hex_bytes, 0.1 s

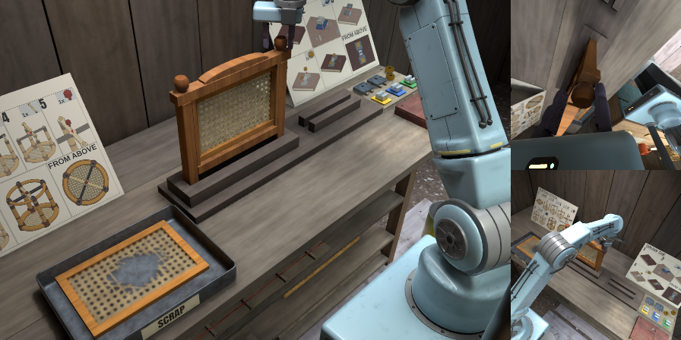R 75 471 1044, -1 100 -1, 99 1 -10, 43. Base. Camera 779, 0 63 78, 100 0 0

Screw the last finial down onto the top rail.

80380B8037F57FE7F8F4E800800800
